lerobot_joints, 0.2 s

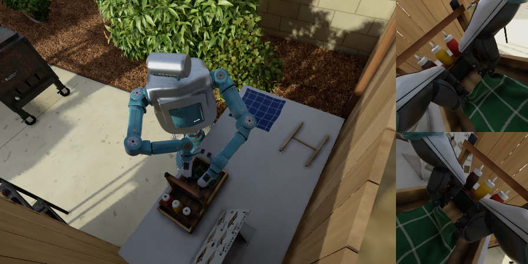R joints 94 17 -109 107 45 -89 129, 494 -53 63, 5 10 -99, 88 -47 0, 0, tips 13 37 125, 25 49 125, 9 53 124. L joints 70 19 -68 75 74 -59 -11, 553 4 62, -11 -6 -99, -50 86 0, 0, tips 13 -40 123, 22 -50 125, 4 -52 123. Torso joints 280. Base. Camera 1103 51 1330, -59 -1 -81, 19 97 -15
{"right_j1.pos": 93.8, "right_j2.pos": 16.8, "right_j3.pos": -108.6, "right_j4.pos": 107.0, "right_j5.pos": 45.2, "right_j6.pos": -88.6, "right_j7.pos": 128.9, "right_grip.pos": 0, "right_thumb_x.pos": 13.5, "right_thumb_y.pos": 36.9, "right_thumb_z.pos": 124.7, "right_index_x.pos": 24.6, "right_index_y.pos": 48.7, "right_index_z.pos": 125.2, "right_middle_x.pos": 8.9, "right_middle_y.pos": 52.7, "right_middle_z.pos": 124.1, "left_j1.pos": 70.1, "left_j2.pos": 18.8, "left_j3.pos": -67.7, "left_j4.pos": 75.3, "left_j5.pos": 74.5, "left_j6.pos": -58.8, "left_j7.pos": -10.6, "left_grip.pos": 0, "left_thumb_x.pos": 13.2, "left_thumb_y.pos": -39.8, "left_thumb_z.pos": 123.3, "left_index_x.pos": 21.6, "left_index_y.pos": -49.6, "left_index_z.pos": 125.4, "left_middle_x.pos": 4.1, "left_middle_y.pos": -51.5, "left_middle_z.pos": 123.3, "t1.pos": 279.6, "forward.pos": 0.0, "left.pos": 0.0, "turn_left.pos": 0.0}

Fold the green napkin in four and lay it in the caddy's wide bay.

{"right_j1.pos": 91.7, "right_j2.pos": 18.3, "right_j3.pos": -110.1, "right_j4.pos": 104.4, "right_j5.pos": 42.2, "right_j6.pos": -85.3, "right_j7.pos": 127.8, "right_grip.pos": 0, "right_thumb_x.pos": 19.6, "right_thumb_y.pos": 70.8, "right_thumb_z.pos": 107.8, "right_index_x.pos": 18.2, "right_index_y.pos": 33.0, "right_index_z.pos": 117.4, "right_middle_x.pos": 4.6, "right_middle_y.pos": 40.0, "right_middle_z.pos": 116.8, "left_j1.pos": 69.3, "left_j2.pos": 14.8, "left_j3.pos": -67.9, "left_j4.pos": 68.2, "left_j5.pos": 74.3, "left_j6.pos": -56.4, "left_j7.pos": -14.5, "left_grip.pos": 0, "left_thumb_x.pos": 19.3, "left_thumb_y.pos": -67.8, "left_thumb_z.pos": 109.3, "left_index_x.pos": 18.2, "left_index_y.pos": -26.4, "left_index_z.pos": 113.3, "left_middle_x.pos": 4.2, "left_middle_y.pos": -46.2, "left_middle_z.pos": 120.2, "t1.pos": 279.7, "forward.pos": -0.1, "left.pos": 0.0, "turn_left.pos": 0.0}
